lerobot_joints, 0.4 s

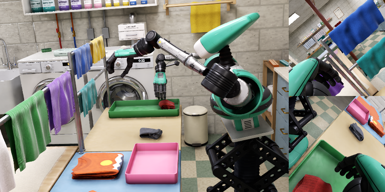R joints 65 99 -52 111 128 -82 -75, 368 -373 92, -1 -6 -100, 7 100 -6, 68, tips 15 5 125, 21 88 126, 4 88 125, -13 89 122, -28 91 109. L joints 149 59 -104 108 84 -60 42, 556 175 371, 41 -10 -91, -88 22 -42, 32, tips 15 -23 124, 21 -70 125, 4 -71 126, -12 -71 122, -27 -74 109. Torso joints 201. Base. Camera 369 1550 675, 6 -96 -29, -100 -4 -8
{"right_j1.pos": 65.2, "right_j2.pos": 99.4, "right_j3.pos": -52.0, "right_j4.pos": 110.9, "right_j5.pos": 128.3, "right_j6.pos": -81.7, "right_j7.pos": -74.6, "right_grip.pos": 71, "right_thumb_x.pos": 14.7, "right_thumb_y.pos": 5.5, "right_thumb_z.pos": 124.7, "right_index_x.pos": 21.2, "right_index_y.pos": 88.2, "right_index_z.pos": 125.8, "right_middle_x.pos": 4.3, "right_middle_y.pos": 88.4, "right_middle_z.pos": 125.5, "right_ring_x.pos": -13.0, "right_ring_y.pos": 88.5, "right_ring_z.pos": 122.0, "right_little_x.pos": -27.6, "right_little_y.pos": 90.6, "right_little_z.pos": 108.8, "left_j1.pos": 148.9, "left_j2.pos": 59.1, "left_j3.pos": -103.5, "left_j4.pos": 108.4, "left_j5.pos": 84.3, "left_j6.pos": -59.8, "left_j7.pos": 42.0, "left_grip.pos": 34, "left_thumb_x.pos": 14.6, "left_thumb_y.pos": -23.3, "left_thumb_z.pos": 124.3, "left_index_x.pos": 20.9, "left_index_y.pos": -70.5, "left_index_z.pos": 125.5, "left_middle_x.pos": 3.9, "left_middle_y.pos": -70.9, "left_middle_z.pos": 125.6, "left_ring_x.pos": -12.3, "left_ring_y.pos": -71.4, "left_ring_z.pos": 121.8, "left_little_x.pos": -27.3, "left_little_y.pos": -73.6, "left_little_z.pos": 109.3, "t1.pos": 200.7, "forward.pos": 0.0, "left.pos": 0.0, "turn_left.pos": 0.0}

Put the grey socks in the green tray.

{"right_j1.pos": 65.3, "right_j2.pos": 98.5, "right_j3.pos": -51.2, "right_j4.pos": 112.3, "right_j5.pos": 127.9, "right_j6.pos": -81.1, "right_j7.pos": -71.9, "right_grip.pos": 88, "right_thumb_x.pos": 14.7, "right_thumb_y.pos": -4.6, "right_thumb_z.pos": 124.7, "right_index_x.pos": 21.2, "right_index_y.pos": 98.2, "right_index_z.pos": 125.8, "right_middle_x.pos": 4.3, "right_middle_y.pos": 98.4, "right_middle_z.pos": 125.5, "right_ring_x.pos": -13.0, "right_ring_y.pos": 98.5, "right_ring_z.pos": 122.0, "right_little_x.pos": -27.6, "right_little_y.pos": 98.6, "right_little_z.pos": 105.8, "left_j1.pos": 148.9, "left_j2.pos": 59.1, "left_j3.pos": -103.5, "left_j4.pos": 108.3, "left_j5.pos": 84.3, "left_j6.pos": -59.8, "left_j7.pos": 42.0, "left_grip.pos": 34, "left_thumb_x.pos": 14.7, "left_thumb_y.pos": -23.0, "left_thumb_z.pos": 124.3, "left_index_x.pos": 20.9, "left_index_y.pos": -70.4, "left_index_z.pos": 125.5, "left_middle_x.pos": 3.8, "left_middle_y.pos": -70.3, "left_middle_z.pos": 125.0, "left_ring_x.pos": -12.3, "left_ring_y.pos": -71.4, "left_ring_z.pos": 121.8, "left_little_x.pos": -27.2, "left_little_y.pos": -73.7, "left_little_z.pos": 109.3, "t1.pos": 200.7, "forward.pos": 0.0, "left.pos": -0.1, "turn_left.pos": 0.0}
